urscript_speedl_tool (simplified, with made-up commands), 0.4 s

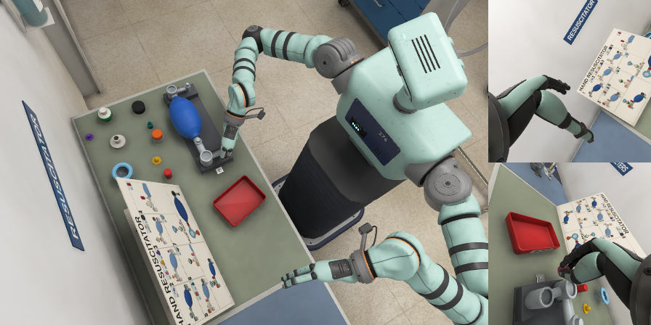R 30 1041 465, -13 99 -11, -27 -14 -95, 3, tips 13 32 104, 20 45 105, 5 49 105. L 199 791 61, -36 91 -21, 91 39 12, 81, tips 13 10 103, 20 -89 104, 6 -89 105. Base. Camera 1156, 8 92 38, 100 -8 0

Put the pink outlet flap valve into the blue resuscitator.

right: speedl(in_tool([-0.022, -0.088, 0.013, 0.27, 0.21, 0.04]), a=5)
right: rq_move(255)
right: set_thumb([0.000, 0.000, 0.000])
right: set_index([0.000, 0.000, 0.000])
right: set_middle([0.000, 0.000, 0.000])
left: speedl(in_tool([0.000, 0.000, 0.000, 0.00, 0.00, 0.00]), a=5)
left: rq_move(0)
left: set_thumb([0.000, 0.000, 0.000])
left: set_index([0.000, 0.000, 0.000])
left: set_middle([0.000, 0.000, 0.000])
set_base([0.000, 0.000, 0.000])
